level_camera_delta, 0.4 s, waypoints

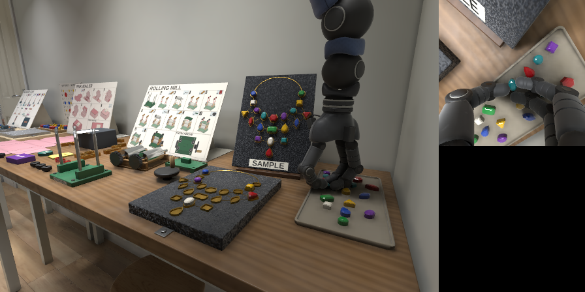R 254 220 508, -1 100 4, 97 0 26, 4, tips 0 -15 159, 15 15 161, -15 8 160. Base. Camera 228, 0 23 97, 100 1 0

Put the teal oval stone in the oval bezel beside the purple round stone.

R500500500500500500496t500506497i500492496m500494497
